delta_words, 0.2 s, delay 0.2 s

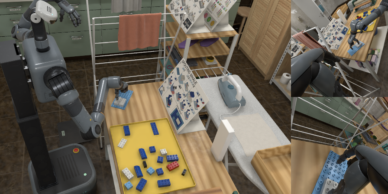R -80 1281 1395, 1 100 3, 40 -3 92, 46, tips 17 3 123, 27 88 125, 6 44 74, -13 40 66. L -436 924 1671, 1 100 0, -93 0 38, 96, tips 17 13 122, 29 -106 123, 6 -107 125, -18 -107 121. Base. Camera 2129, 5 68 73, 100 -7 0

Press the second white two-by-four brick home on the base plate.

R right 1 down 24 near 4 close 1t499502500i500500500m500500500r500500500 L right 1 down 1 away 1 tipaway 0 B500500500
